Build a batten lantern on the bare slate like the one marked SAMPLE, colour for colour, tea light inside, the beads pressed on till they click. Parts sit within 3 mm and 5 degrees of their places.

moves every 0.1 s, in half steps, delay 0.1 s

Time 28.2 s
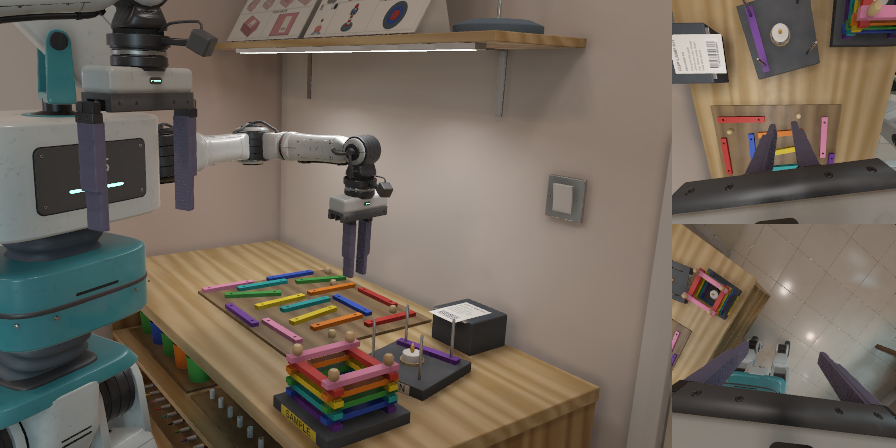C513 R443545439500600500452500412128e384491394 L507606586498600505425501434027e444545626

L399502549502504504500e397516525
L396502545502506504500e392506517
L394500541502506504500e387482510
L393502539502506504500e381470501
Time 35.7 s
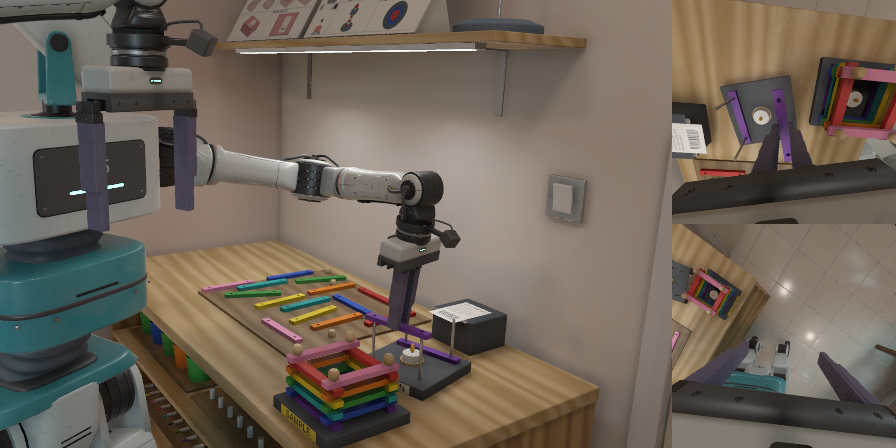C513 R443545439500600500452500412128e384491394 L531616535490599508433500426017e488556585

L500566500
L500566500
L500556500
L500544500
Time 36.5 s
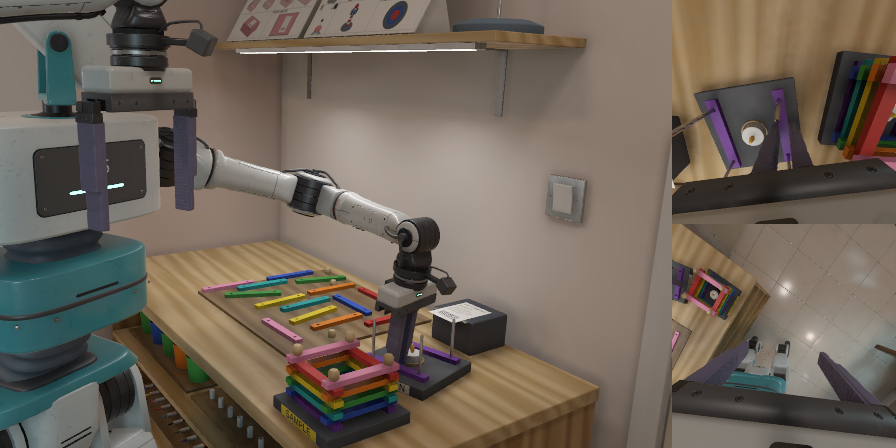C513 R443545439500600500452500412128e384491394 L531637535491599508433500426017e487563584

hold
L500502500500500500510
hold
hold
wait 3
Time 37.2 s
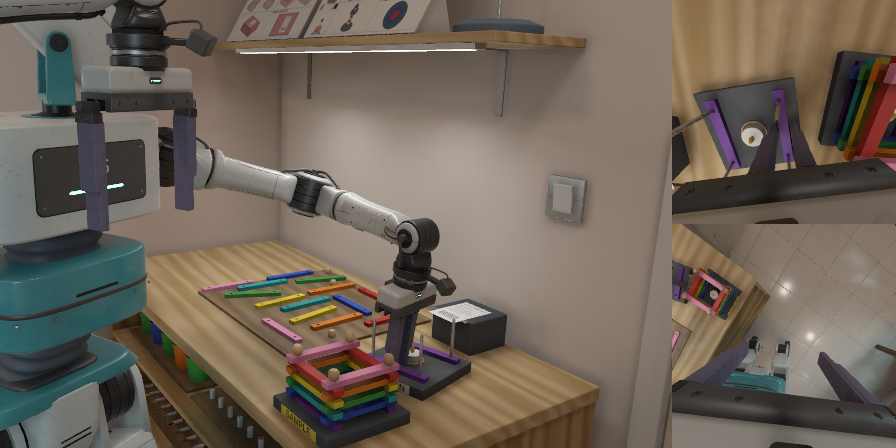C513 R443545439500600500452500412128e384491394 L531637535491599508433500426027e486563584

L500490500
L500476500
L500450500
L502420501498502499500
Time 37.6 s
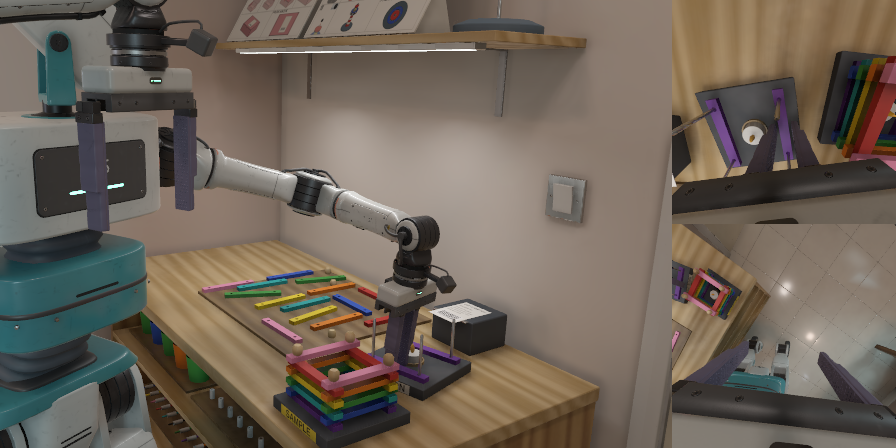C513 R443545439500600500452500412128e384491394 L531635535491599508433500426027e487562584

L499404513498504499500
L492404533498506499500
L489416557498506499500
L485438580498506499500
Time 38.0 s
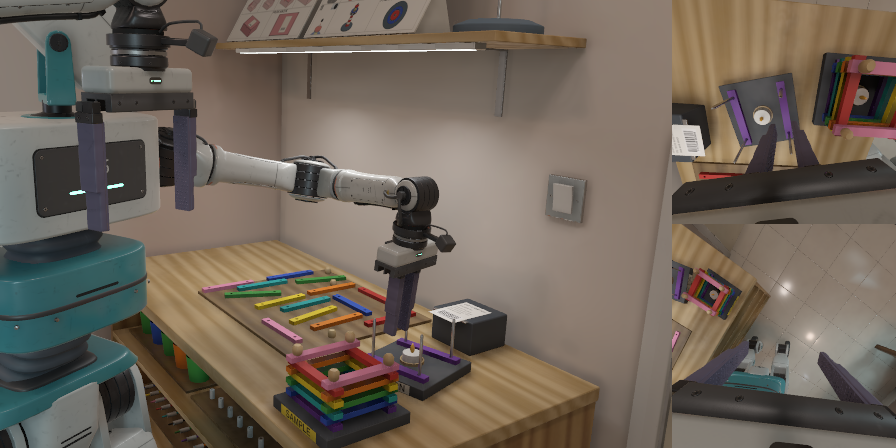C513 R443545439500600500452500412128e384491394 L531616538492599507431500427027e486555589

L480462595498506499500
L480482604498506499500
L480494604498504499500
L479500606498504499500
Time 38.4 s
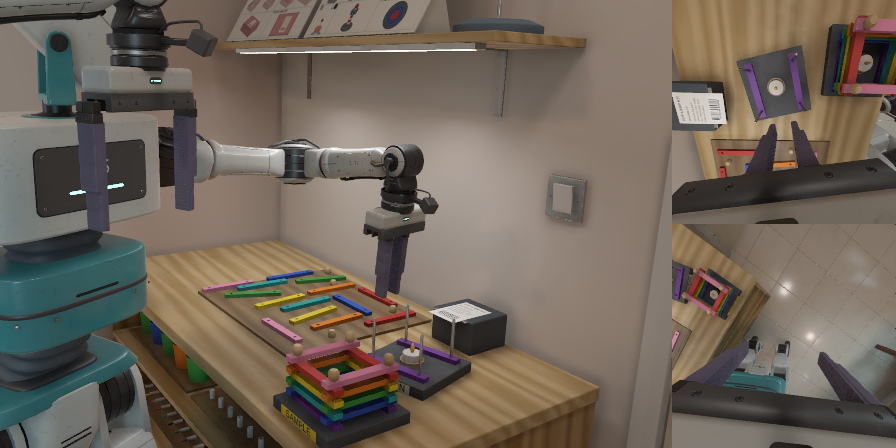C513 R443545439500600500452500412128e384491394 L527606558494600506428500431027e476549605

L479500606498506499500
L480500607498506499500
L480500607498506499500
L480500607498506499500
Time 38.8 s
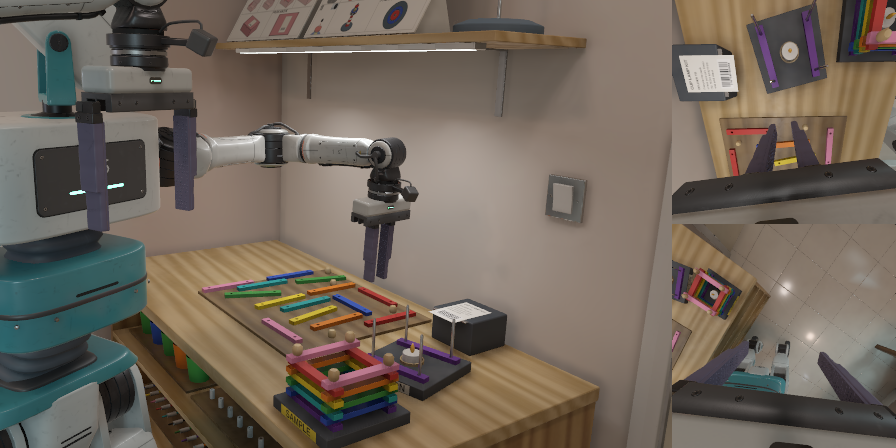C513 R443545439500600500452500412128e384491394 L522606581496600505425500434027e461541618

L479500606498506499500
L479502606498504499500
L480510604498504499500e452480518
L481522603498506499500
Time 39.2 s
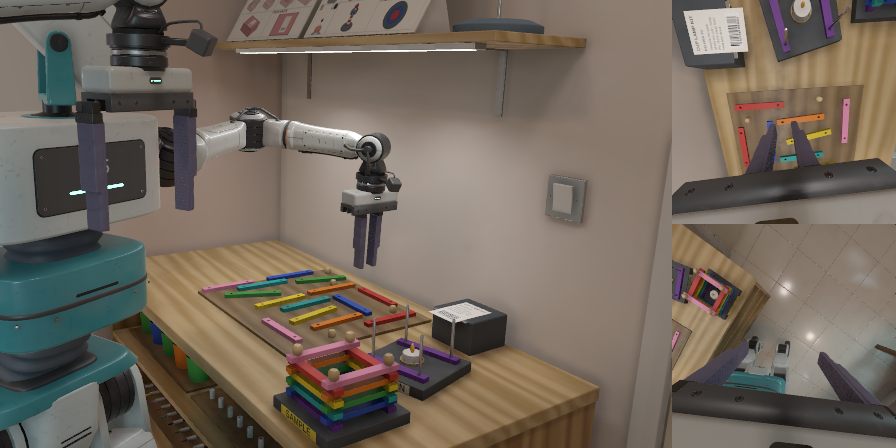C513 R443545439500600500452500412128e384491394 L518606604497600503423499437027e448533624

L484542593499506497500
L485564580499506497500
L489580557498506499500
L493590535498504499500
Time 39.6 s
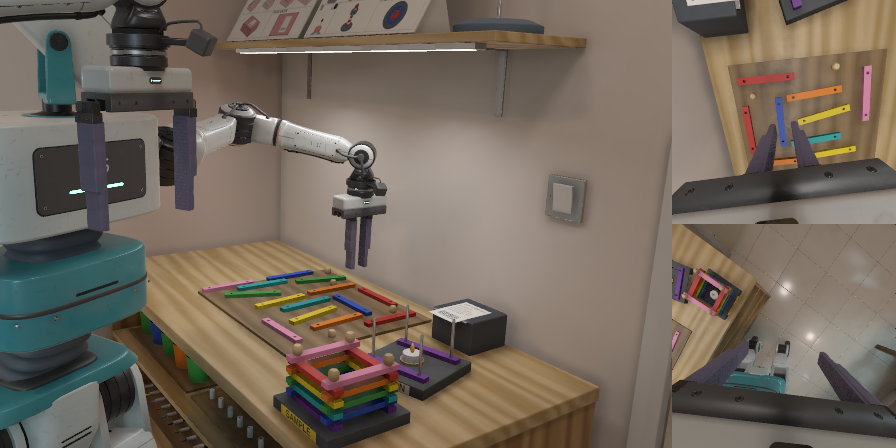C513 R442545439500600500452500412128e384491394 L514615625498600501420500440027e442531626

L496580519499504497500
L498556508
L501532503501502498500
L500516500
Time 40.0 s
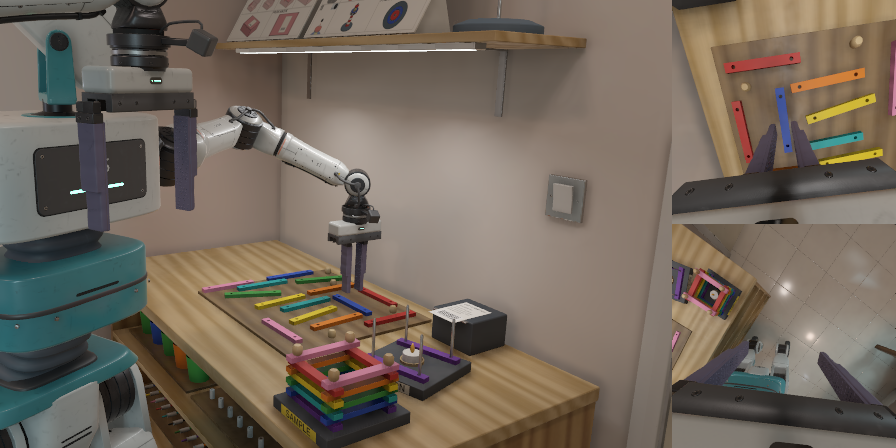C513 R443545439500600500452500412128e384491394 L513632630499600500418500442027e445533625

L500506500
hold
hold
L499514497
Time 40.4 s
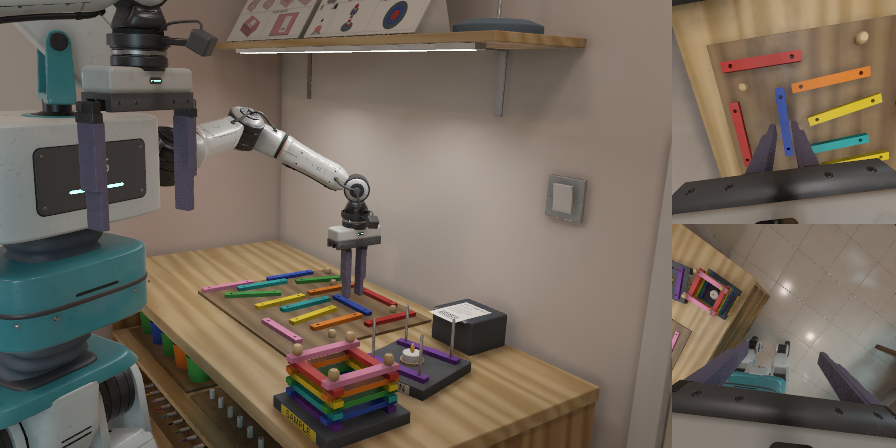C513 R443545439500600500452500412128e384491394 L513634630500600501418500443027e446533625

L499526497
L499528497
L499522497
L501516498498502499500
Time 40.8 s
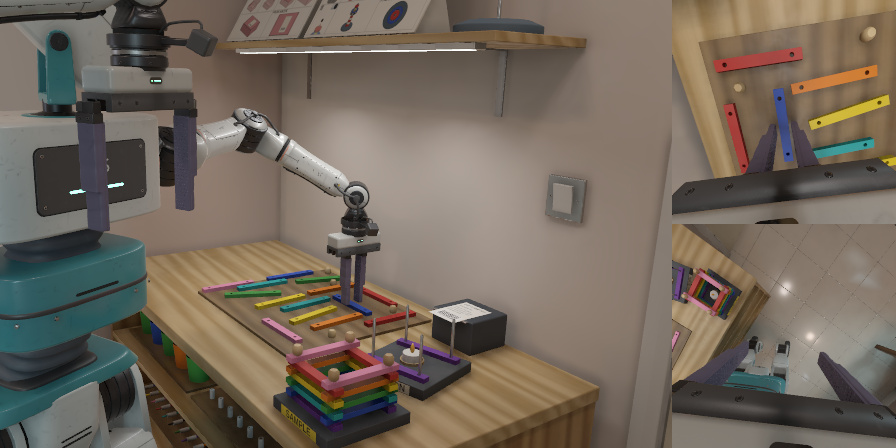C513 R443545439500600500452500412128e384491394 L513639630500600501418500443027e447534625

L500510500
L499504502500500500500
L500502500
hold
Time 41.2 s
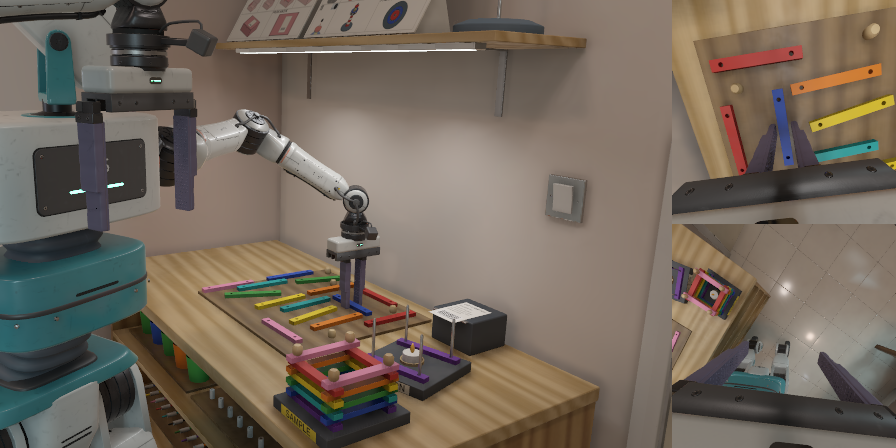C513 R443545439500600500452500412128e384491394 L513641630500600500418500443027e448535624

L500500500500500500473
hold
hold
hold
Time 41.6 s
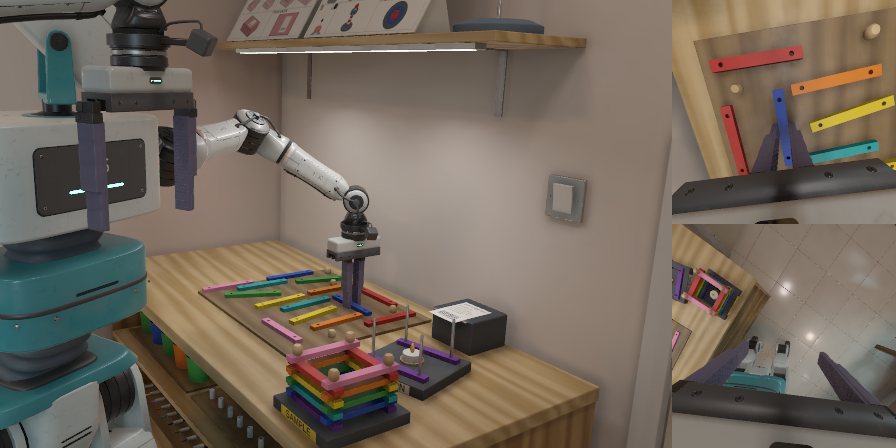C513 R443545439500600500452500412128e384491394 L513641629500600500418500443017e448535624

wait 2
L500482500
L501462498500498500500
L504438493500488500500e479494508
L508424484500478500500
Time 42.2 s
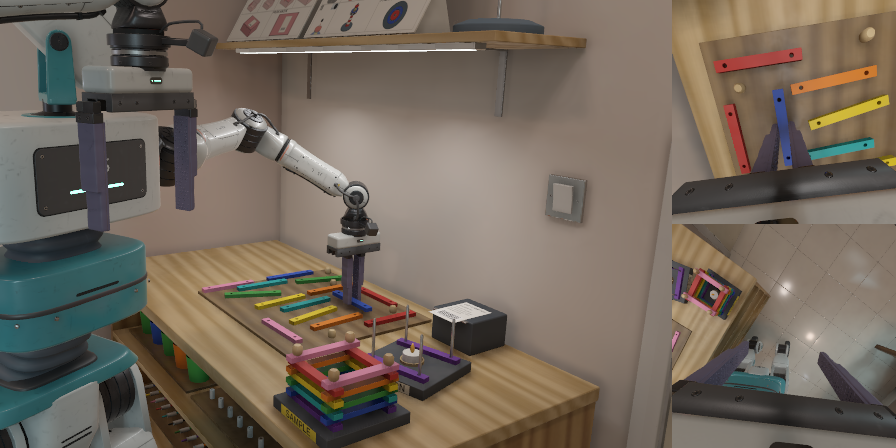C513 R443545439500600500452500412128e384491394 L513637629500600500418500443017e447534625

L510420476500468500500
L512424468499464502500
L519438453499462502500
L524452440500462500500
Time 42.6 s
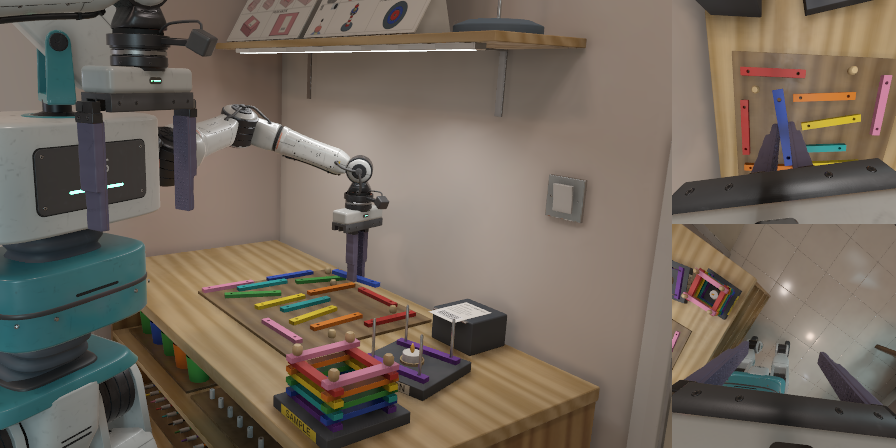C513 R442545439500600500452500412128e384491394 L515620624500600500432500426017e443532626

L528468430500462500500
L530478427500460500500
L532484423500460500500
L532488423500460500500
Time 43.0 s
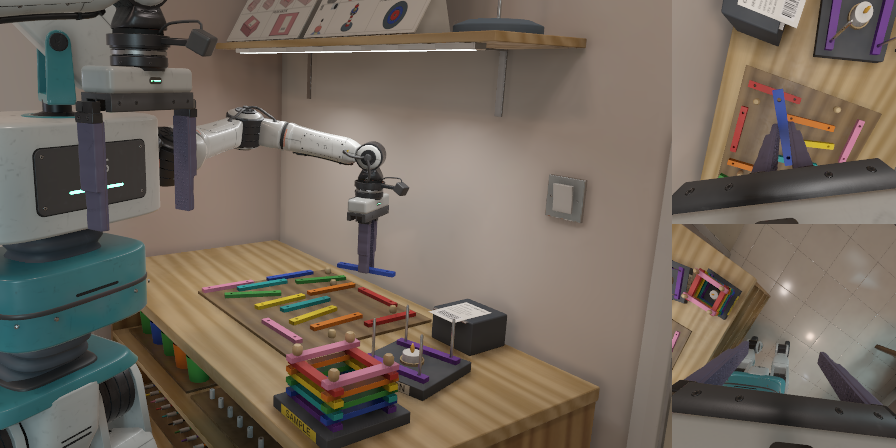C513 R443545439500600500452500412128e384491394 L521612610500600500457500410017e448534624

L531492421498462499500
L531494421498462499500
L533496422500460500500
L532498423500460500500
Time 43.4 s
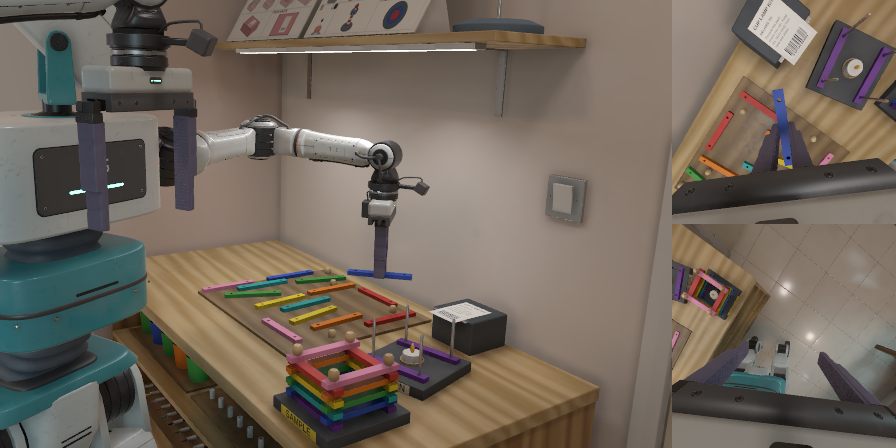C513 R443545439500600500452500412128e384491394 L527610593500600500484500401017e457539620

L532500423500462500500
L532500423498462499500
L533502422498460499500
L533502422500460500500
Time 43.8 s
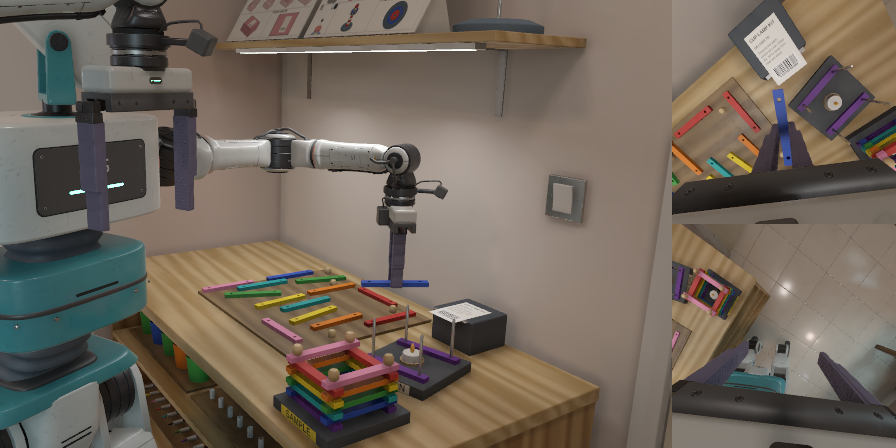C513 R443545439500600500452500412128e384491394 L534610576500600500514500401017e469545612

L532502423500462500500e551516446
L530502422501462498500e546510446
L530504422501462498500
L532506423500460500500
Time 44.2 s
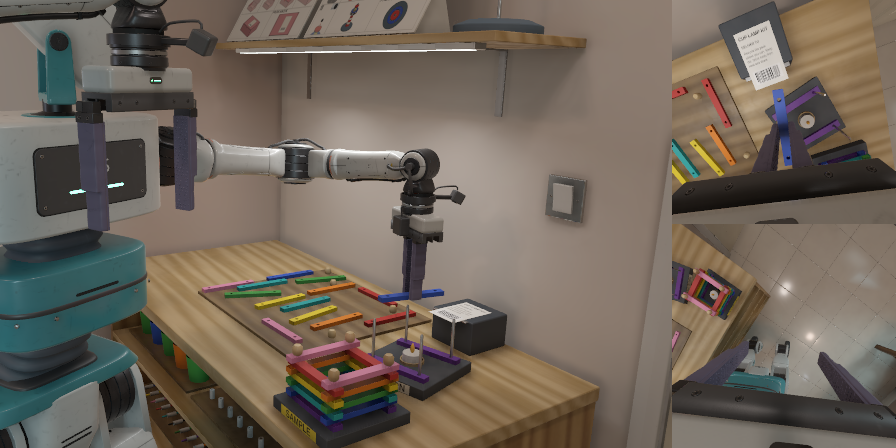C513 R443545439500600500452500412128e384491394 L541610559500600500542500409017e479550601

L533506422498460499500
L531508425499464497500
L524508440501470498500
L517508459500478500500
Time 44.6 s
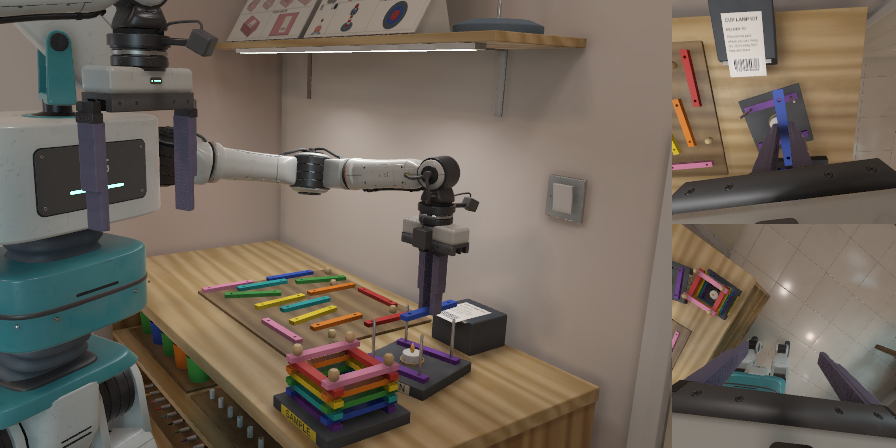C513 R443545439500600500452500412128e384491394 L549612541500600500568500427017e489553584

L510506476498488499500
L504502489498494499500
hold
L500500500
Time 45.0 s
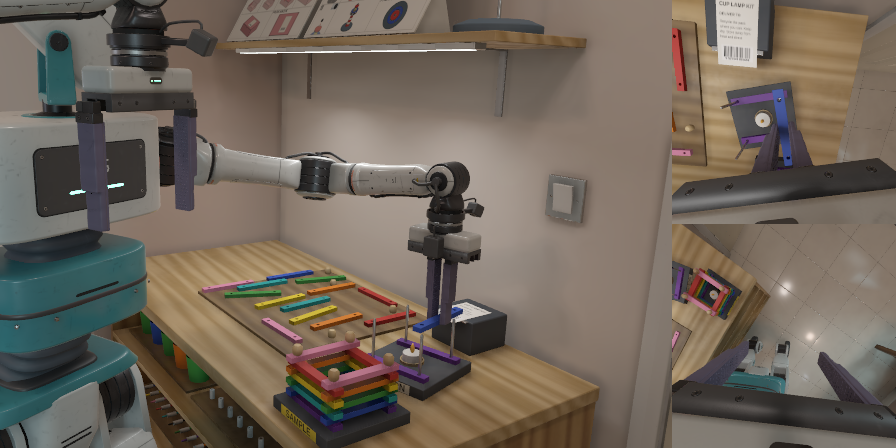C513 R443545439500600500452500412128e384491394 L551613536500600500575499433017e490553581

hold
hold
L500508500502500501500
L500518500
L500528500502500501500
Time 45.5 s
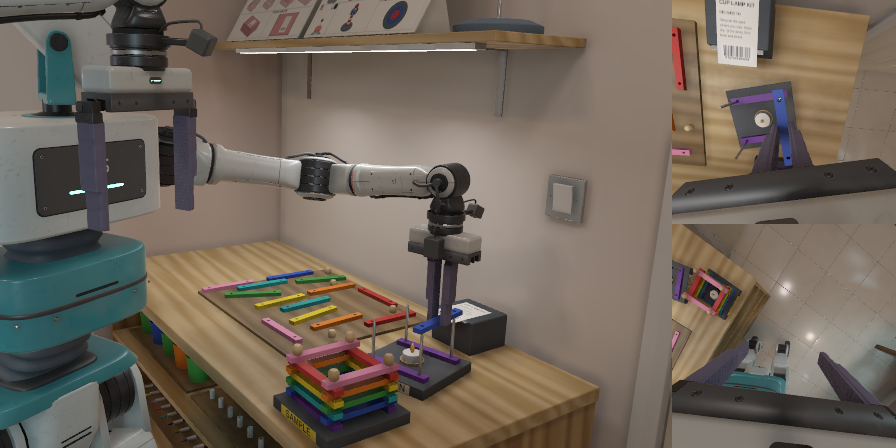C513 R443545439500600500452500412128e384491394 L551614536500600500575500434017e490554580

L502536501
L500554500
L500568500
L500568500
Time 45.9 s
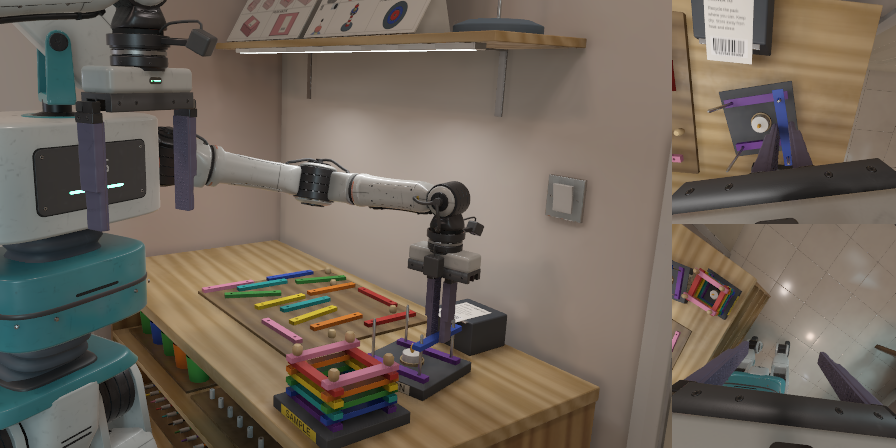C513 R443545439500600500452500412128e384491394 L551624536499600501575501434017e490556579

L500556500
L500538500
L500522500
L500510500
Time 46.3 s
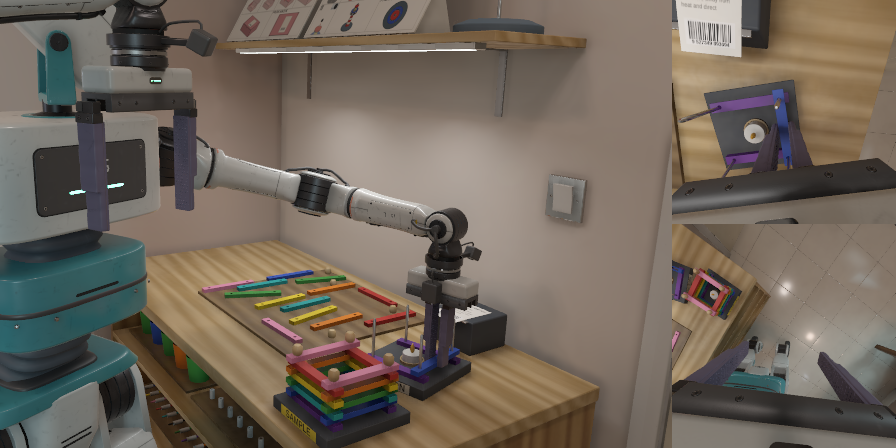C513 R443545439500600500452500412128e384491394 L551635536500600501575501434017e489561578

hold
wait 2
L500502500500500500510
hold
hold
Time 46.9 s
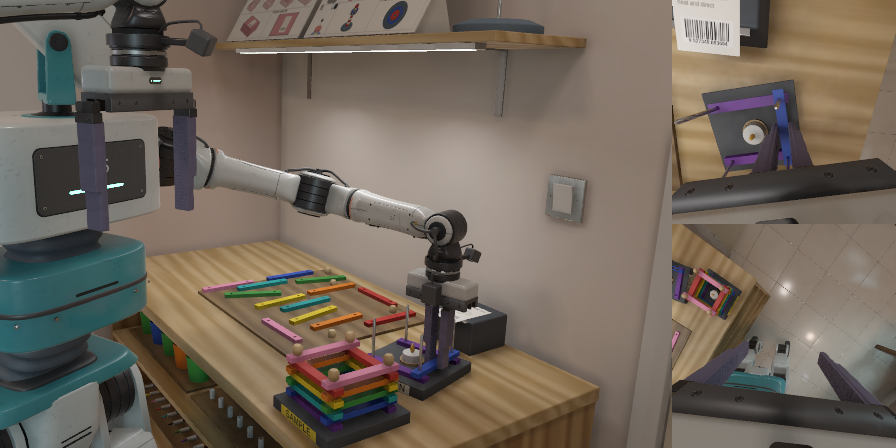C513 R442545439500600500452500412128e384491394 L551635536500600500575500434019e489561578

hold
L500490500
L500474500
L498448503500502500500
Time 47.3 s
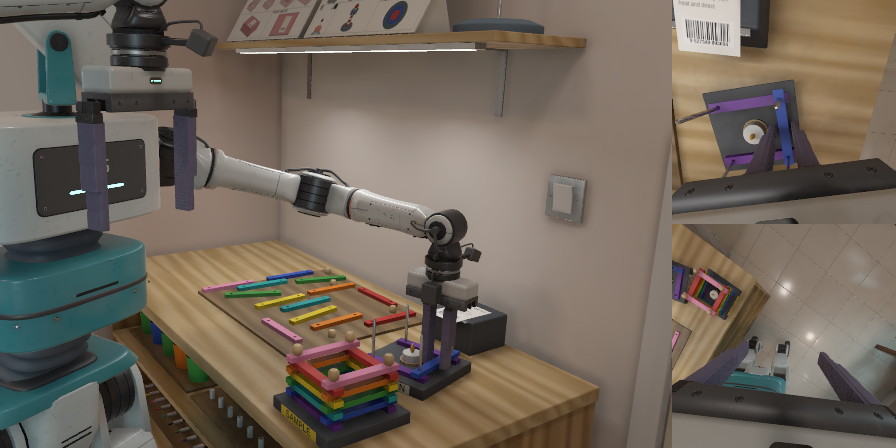C513 R443545439500600500452500412128e384491394 L551634536500600500575500434027e489561578

L496418507
L487406525500502500500
L474414552500504500500
L460434574502504501500
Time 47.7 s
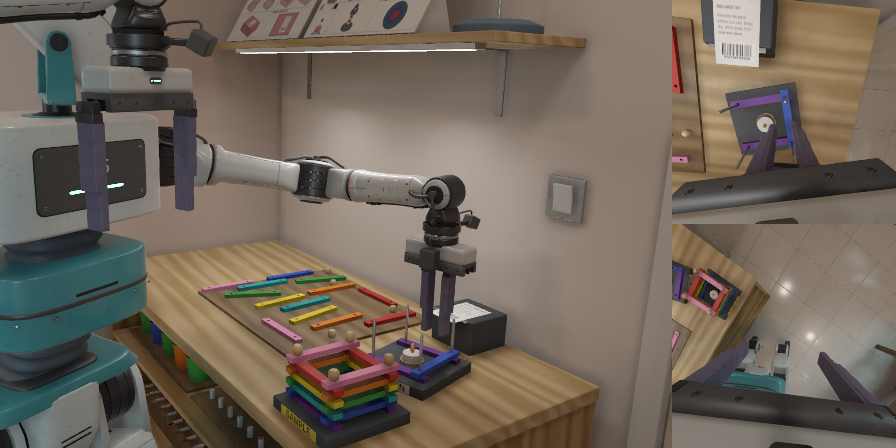C513 R443545439500600500452500412128e384491394 L549617540500600500574500432027e489556583

L455454587501504503500
L449472593499504502500
L449482598499504502500
L448488599501504503500
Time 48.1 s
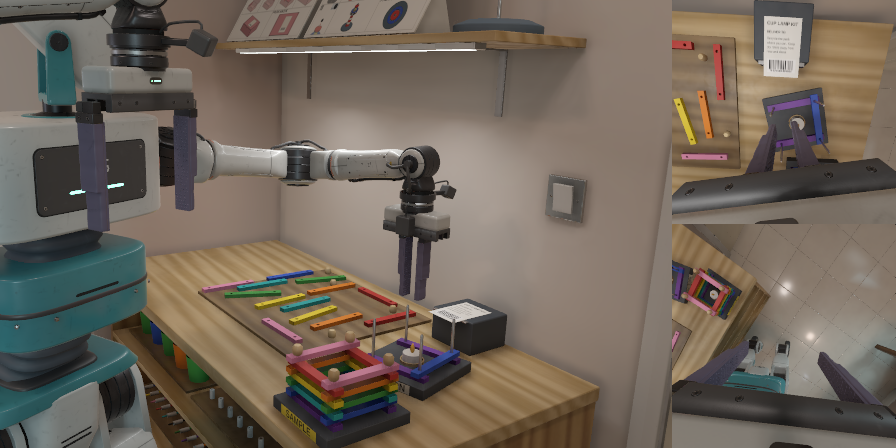C513 R443545439500600500452500412128e384491394 L537607562501600500571500430027e476548605

L449494598501504503500
L449498598500504500500
L448500599500504500500
L446500598499504502500
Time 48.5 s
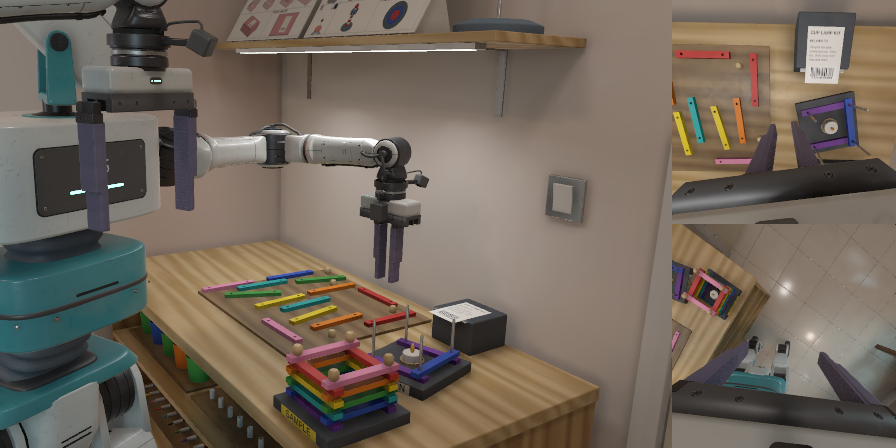C513 R443545439500600500452500412128e384491394 L527606581501600501569500428027e464543616

L446500598501504503500
L448500599502504501500e426462530
L449500598500504500500e427466524
L449500598500504500500e430472519
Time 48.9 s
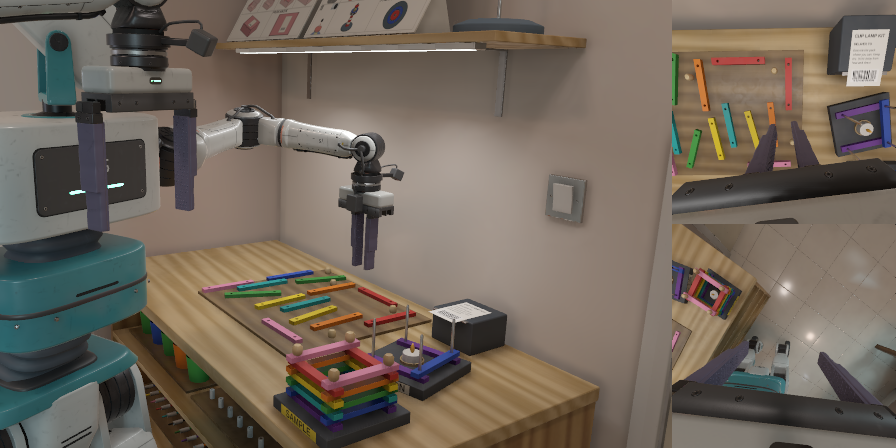C513 R443545439500600500452500412128e384491394 L516606602500600501567501426027e447533625

L448500599500504500500
L448500599499504502500
L448500599502504501500
L449500600502504501500
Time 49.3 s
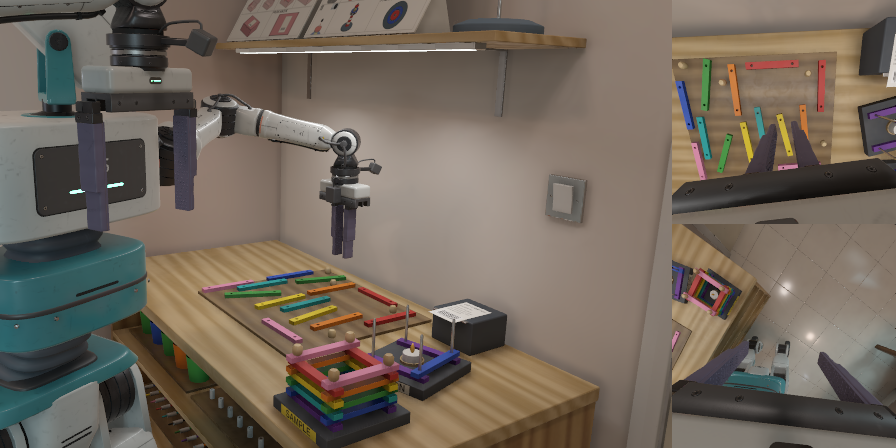C513 R443545439500600500452500412128e384491394 L504606624500600500564500424027e432527628

L448500599500504500500e459494503
L448500599500504500500e461500502
L448500599502504501500e468502502
L448504599502504501500e476504502
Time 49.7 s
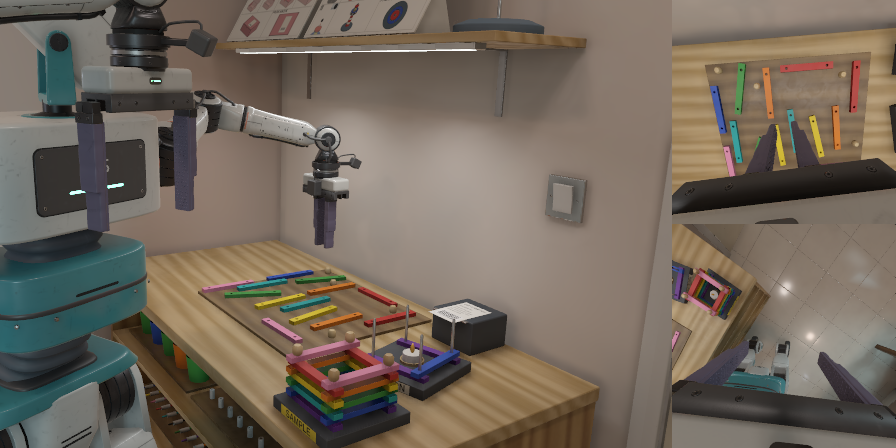C513 R443545439500600500452500412128e384491394 L493606646500600500562500422027e422525629

L449508598500504500500e483508501
L450516596500504500500e492514502
L450526596502504501500e501520503
L453542591502504501500e510528503
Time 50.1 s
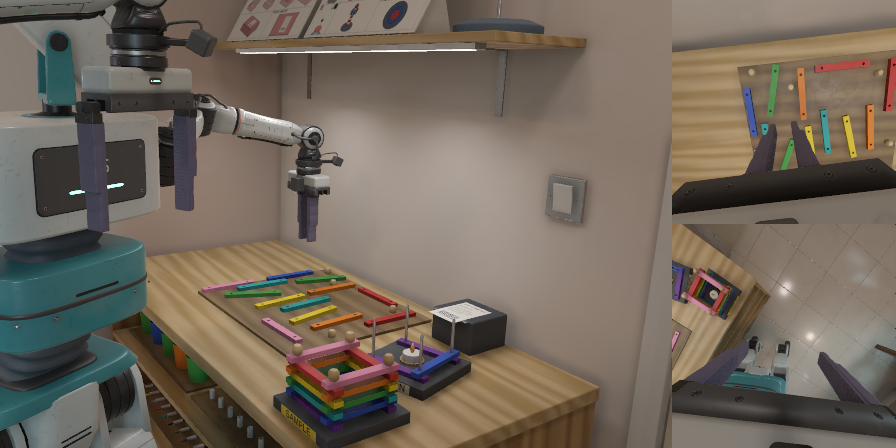C513 R443545439500600500452500412128e384491394 L482609667500600500560500420027e418527629

L458558582503506499500e516536505
L466572568e523546504
L476584548502504501500e531552502
Re498500499 L485578528502504501500e528546500
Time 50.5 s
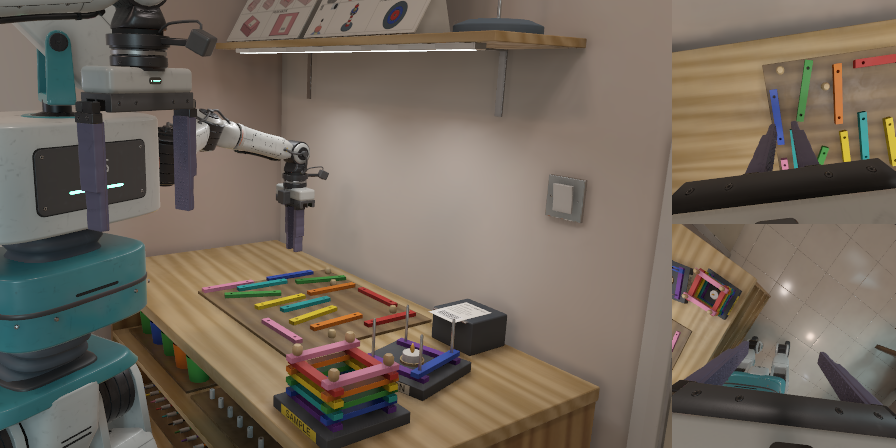C513 R442545439500600500452500412128e384491394 L472625684500600500557500418027e424538630

L495558513e517534499
L499534506
L502516501
L500508500
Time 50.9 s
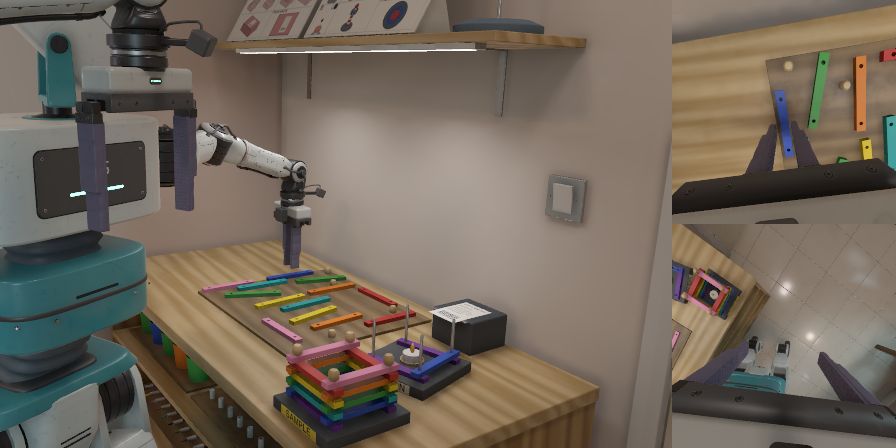C513 R443545439500600500452500412128e384491394 L472634686500600500556500417027e427544630

hold
L500500500
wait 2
L498514496
L497526493
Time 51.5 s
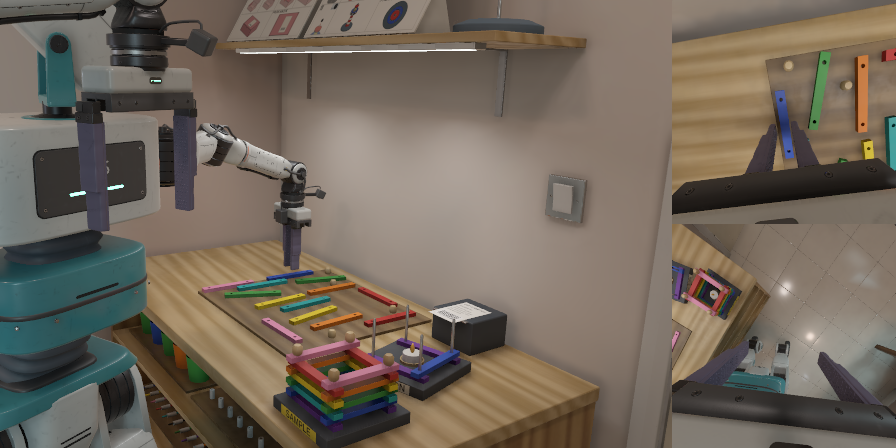C513 R443545439500600500452500412128e384491394 L471635686500600501556501417027e427544630

L499526495
L498520499
L500514500
L500510500
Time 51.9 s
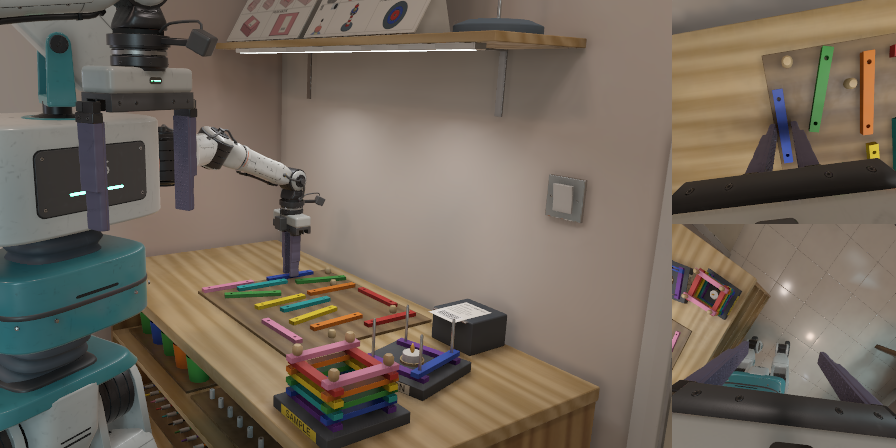C513 R443545439500600500452500412128e384491394 L471640685500600501556501417027e427546630

hold
hold
L500500500500502500473
hold
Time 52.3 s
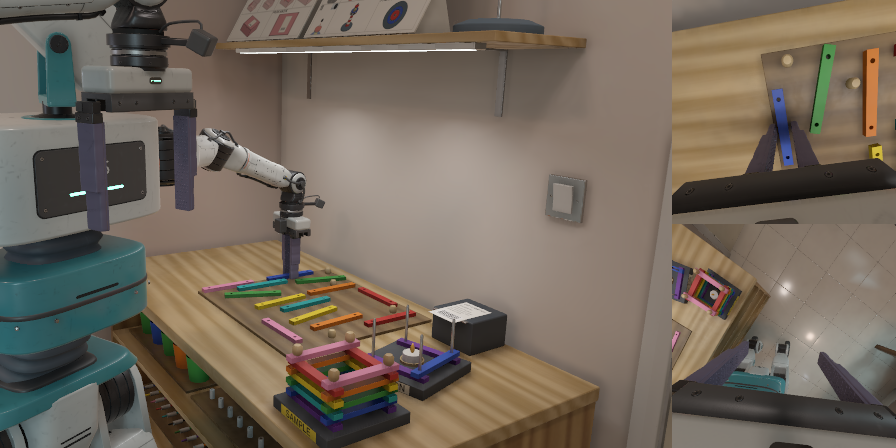C513 R443545439500600500452500412128e384491394 L471641685500600501556501417027e427547630

hold
hold
hold
hold
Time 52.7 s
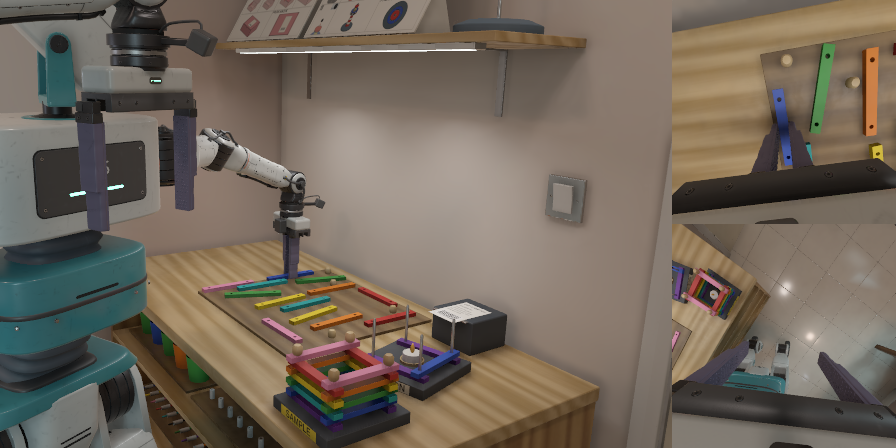C513 R443545439500600500452500412128e384491394 L471641685500600501555500417017e427547630

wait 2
L501484498
L502468492
L513454466500498500500
L528446438500496500500
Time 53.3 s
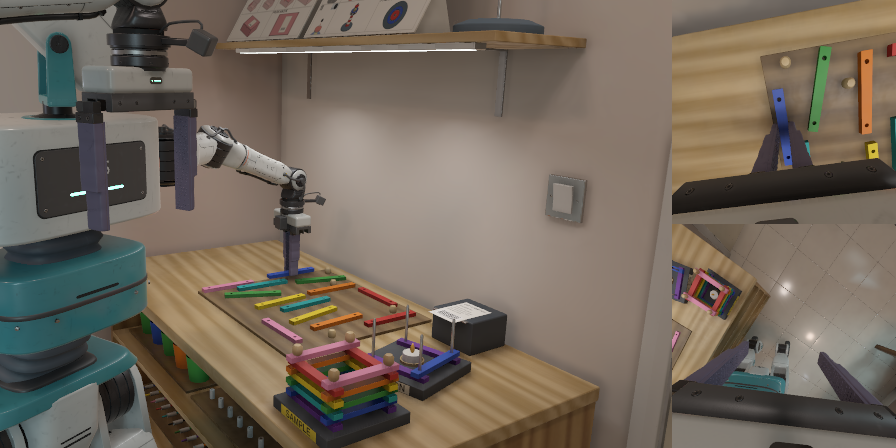C513 R443545439500600500452500412128e384491394 L471637684500600501555501417017e426544630

L538448418499496502500e466456498
L541456408497496501500e476464497
L544464403498494499500e489468498
L542468402498494499500e495470497
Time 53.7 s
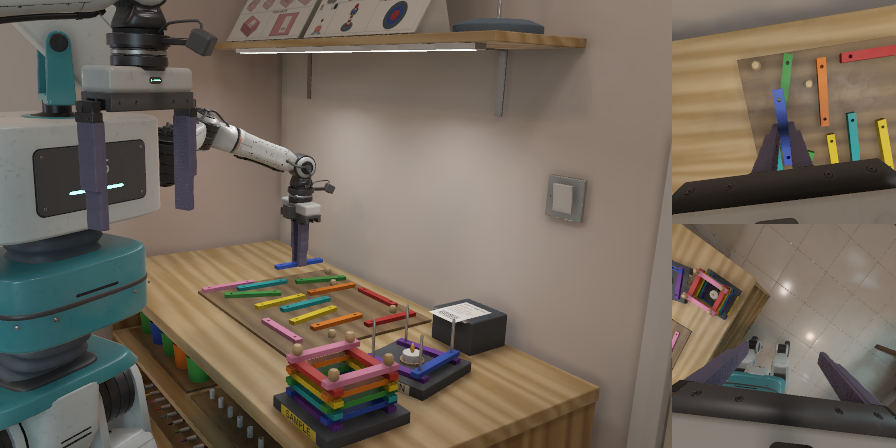C513 R443545439500600500452500412128e384491394 L480625666500600501558501419017e418532630

L543470400497494501500e504480498
L545472401497494501500e511484497
L545474401497494501500e515490498
L544474403498494499500e524494498
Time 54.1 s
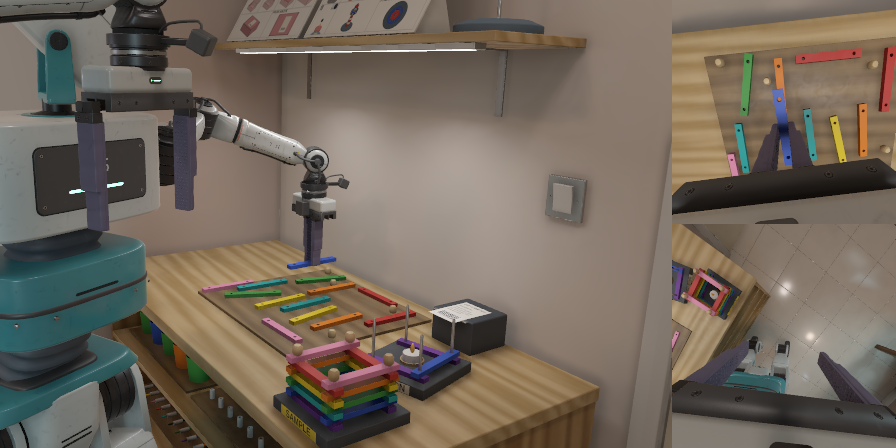C513 R443545439500600500452500412128e384491394 L490619644500600501562501421017e420528629

L545474401498494499500e529498499
L543478400e536504498
L545480401500496500500e546510497
L545482401500494500500
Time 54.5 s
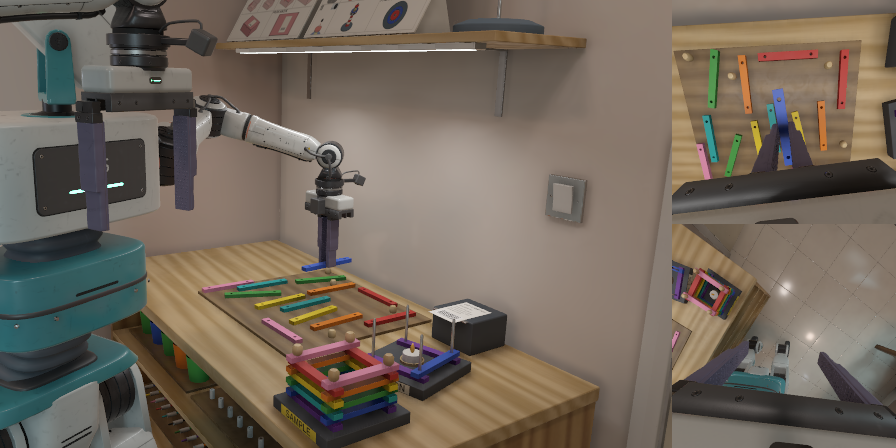C513 R443545439500600500452500412128e384491394 L499614623500600501565501424017e428528629

L546484399497494501500
L544488398497494501500
L546490399500494500500
L546492399500494500500
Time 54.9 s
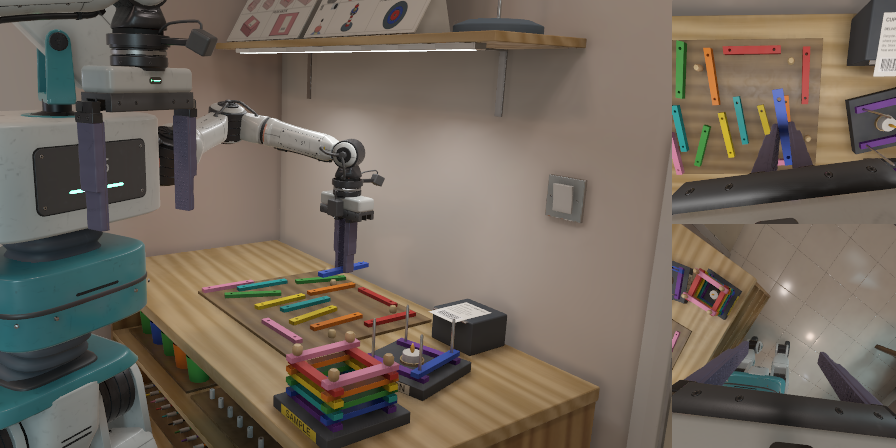C513 R443545439500600500452500412128e384491394 L508610603499600500568501426017e438531627

L544498398498494499500
L546500399498494499500
L546502399500496500500
L546504399500496500500
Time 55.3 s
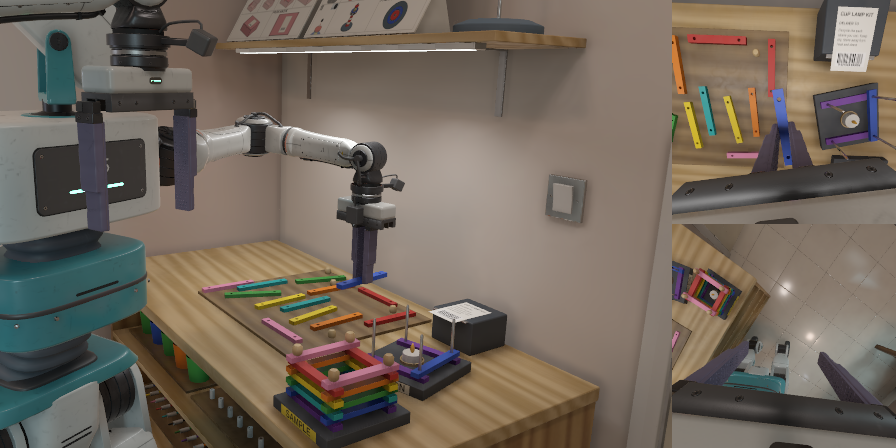C513 R443545439500600500452500412128e384491394 L519610579499600500571501430017e460540619

L544508403501494498500
L541510412499494497500
L530510434
L518508457500498500500
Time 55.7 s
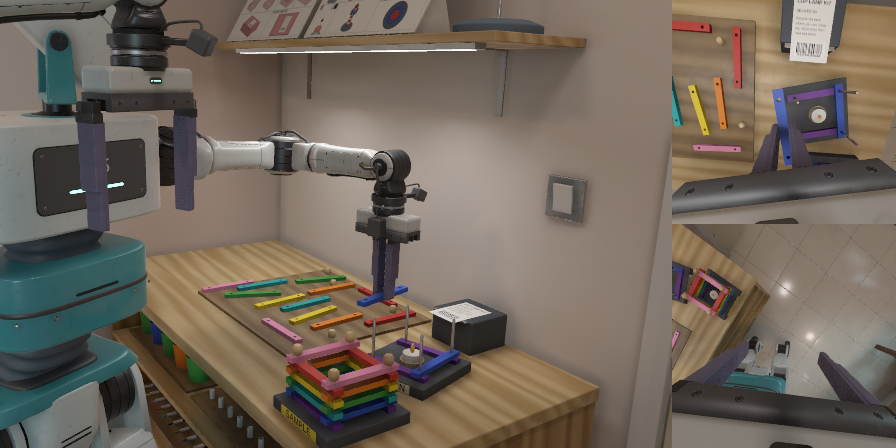C513 R443545439500600500452500412128e384491394 L527611560499600501574501432017e471546610

L511506478
L505504491
L501500498498500499500
L500500500
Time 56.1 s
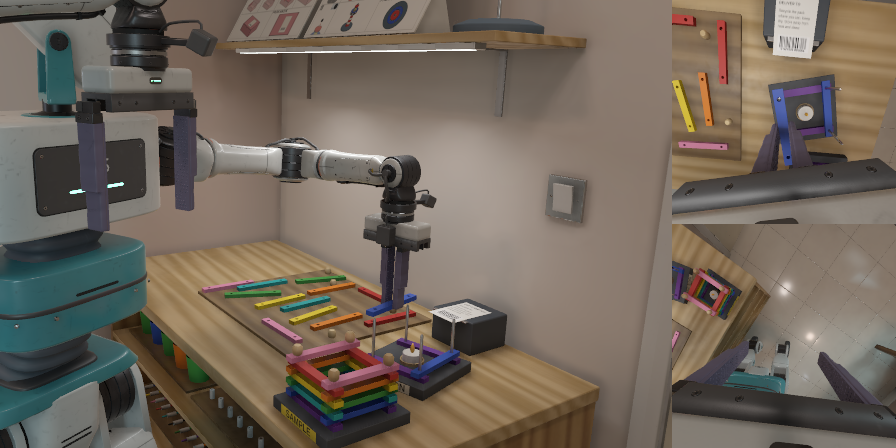C513 R443545439500600500452500412128e384491394 L530612554499600501574501433017e476549605

hold
hold
L500508500
L498518499
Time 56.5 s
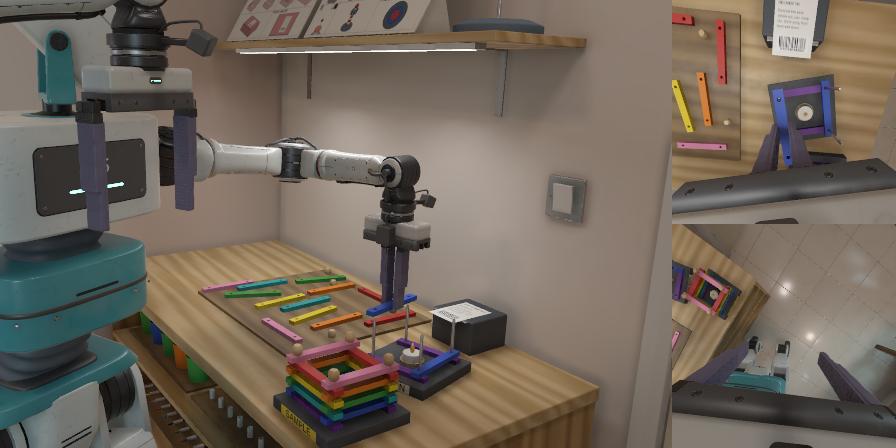C513 R443545439500600500452500412128e384491394 L530612554500600500574500433017e475549605

L498526499e499498502
L500534500
L500552500
L500570500
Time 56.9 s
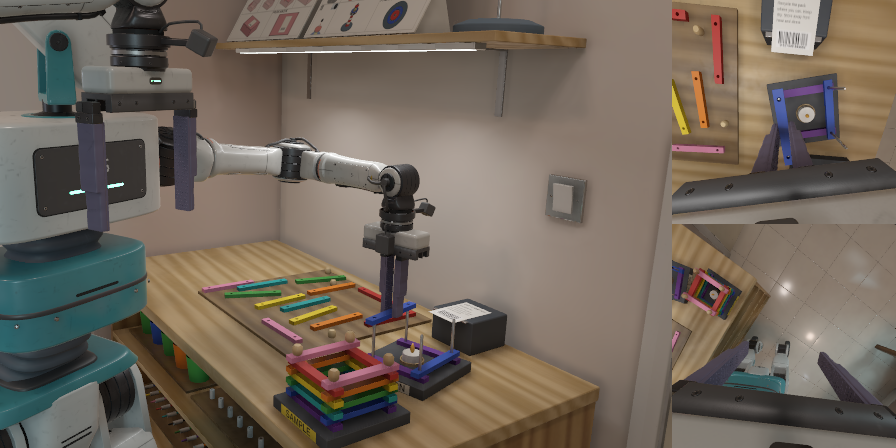C513 R443545439500600500452500412128e384491394 L530618554500600500574500433017e475549605

L500568500
L500558500501500498500
L500538500
L500522500
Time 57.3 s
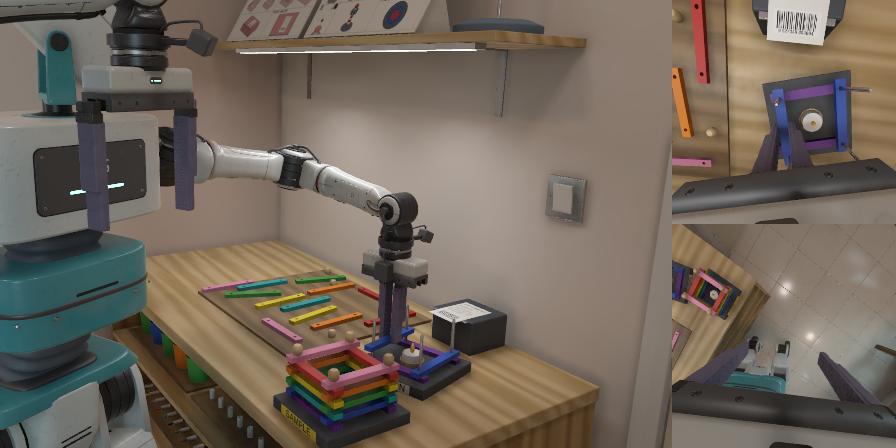C513 R443545439500600500452500412128e384491394 L530632554500600500574501433017e476553604

L500510500
hold
hold
L500502500500500500510
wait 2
